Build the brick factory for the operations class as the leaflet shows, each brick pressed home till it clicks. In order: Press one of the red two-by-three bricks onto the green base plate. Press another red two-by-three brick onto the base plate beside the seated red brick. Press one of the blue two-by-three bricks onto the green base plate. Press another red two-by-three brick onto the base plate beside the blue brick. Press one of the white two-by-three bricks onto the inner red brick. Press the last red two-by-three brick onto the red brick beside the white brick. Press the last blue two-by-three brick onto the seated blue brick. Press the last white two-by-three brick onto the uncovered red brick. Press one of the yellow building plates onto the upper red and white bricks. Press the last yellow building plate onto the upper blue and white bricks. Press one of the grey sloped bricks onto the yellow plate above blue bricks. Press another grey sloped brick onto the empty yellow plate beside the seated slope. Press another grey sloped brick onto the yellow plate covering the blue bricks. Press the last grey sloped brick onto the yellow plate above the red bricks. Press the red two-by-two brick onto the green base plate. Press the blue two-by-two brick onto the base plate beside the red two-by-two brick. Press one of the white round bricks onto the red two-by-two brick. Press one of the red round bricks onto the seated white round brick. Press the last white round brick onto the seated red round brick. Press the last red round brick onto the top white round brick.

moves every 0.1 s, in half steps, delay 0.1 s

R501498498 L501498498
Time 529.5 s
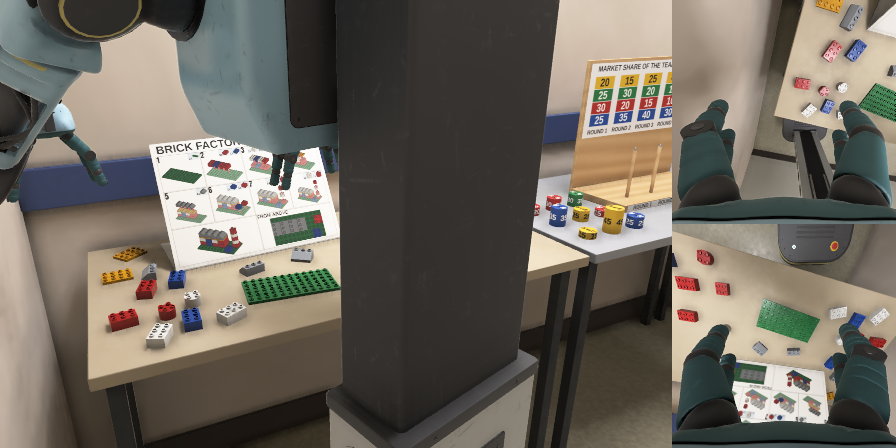C521 R488568485500600500422500437112t519434631i519566631m481566631r481434631e564522494 L386562455500600500578500563112t519566631i519434631m481434631r481566631e405534386

B501498500
B503491499
L503500499 B506482497
B510473496
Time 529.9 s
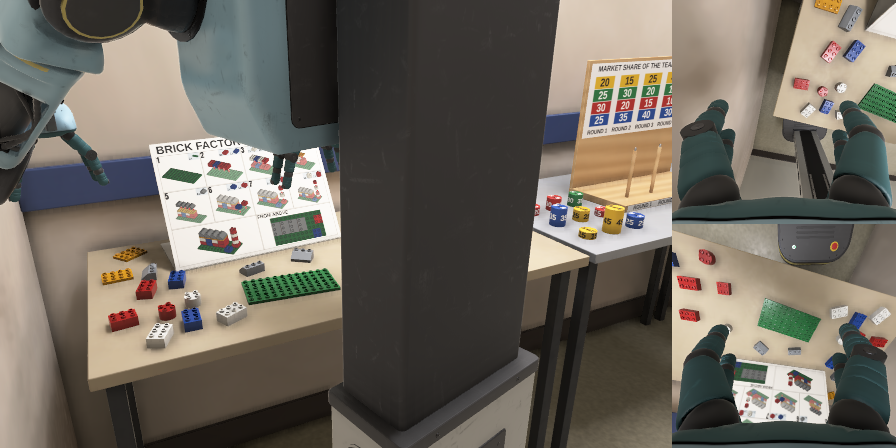C521 R490567488500600500422500437112t519434631i519566631m481566631r481434631e566522497 L387562458501600500578500563112t519566631i519434631m481434631r481566631e407534390

B513464495
B516456494
B518450493
B520445492
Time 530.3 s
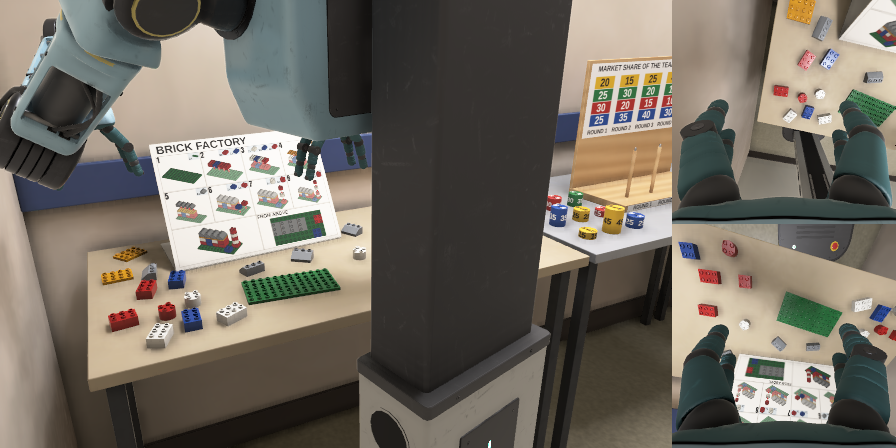C521 R500567502500600500421500439112t519434631i519566631m481566631r481434631e574522507 L397562474500600500579500561112t519566631i519434631m481434631r481566631e414534402

B521441492
R503500499 B523437491
B523435491
B523434491
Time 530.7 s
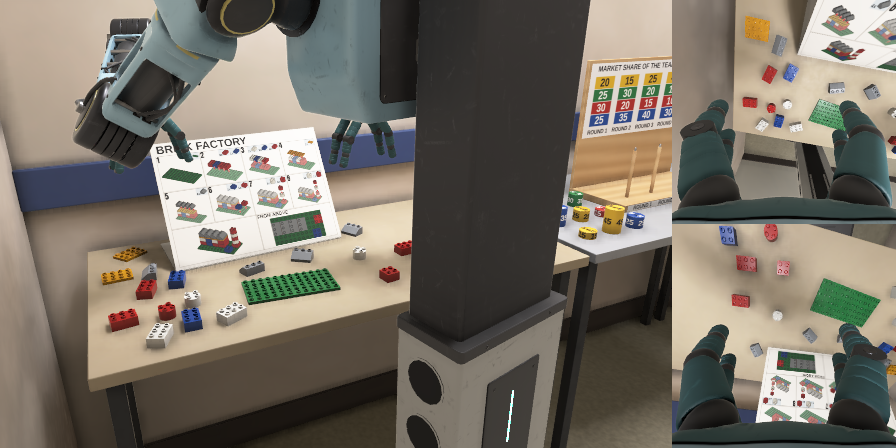C521 R517567526500600500420500441112t519434631i519566631m481566631r481434631e591522528 L414562500500600500580500559112t519566631i519434631m481434631r481566631e428534427

B523434491
B523436491
B522440491
B520445492
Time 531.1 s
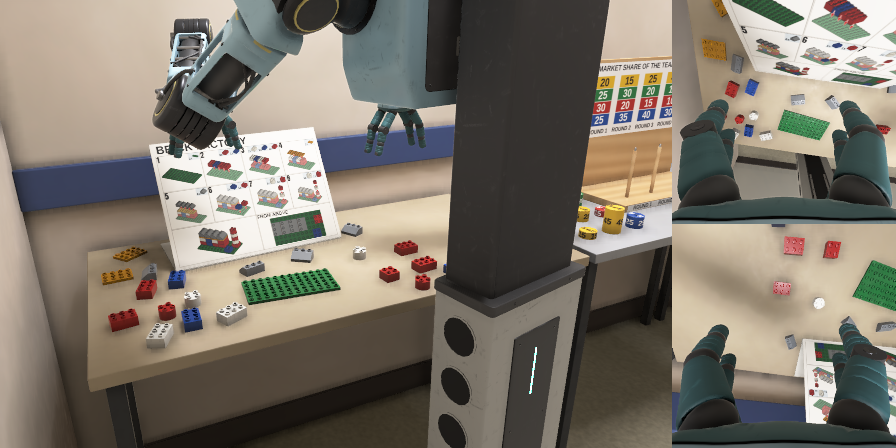C521 R539568554500600500418499443112t519434631i519566631m481566631r481434631e615522556 L435562531500600499582500557112t519566631i519434631m481434631r481566631e448534460

B518450493
B516456494
B513463495
B510472496
